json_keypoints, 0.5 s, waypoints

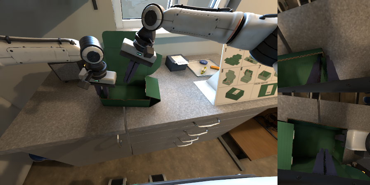R 513 21 114, 6 39 -92, 9 91 40, 4. L 482 142 31, 13 13 -98, 10 98 14, 16. Base. Head -5 47. Camera 149 -7 409, 68 -6 -73, -8 -100 0
{"right": {"points": [505.6, -26.4, 224.5, 511.4, 10.0, 109.6, 513.6, 31.6, 119.0]}, "left": {"points": [466.1, 127.2, 149.0, 484.1, 160.0, 33.6, 480.4, 124.9, 28.6]}, "base": [0.0, 0.0, 0.000], "head": [-0.082, 0.820]}

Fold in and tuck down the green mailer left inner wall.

{"right": {"points": [545.2, 47.6, 187.7, 552.5, 120.1, 91.8, 554.1, 134.9, 105.2]}, "left": {"points": [468.8, 147.3, 145.9, 484.3, 158.0, 26.8, 481.9, 134.0, 26.8]}}
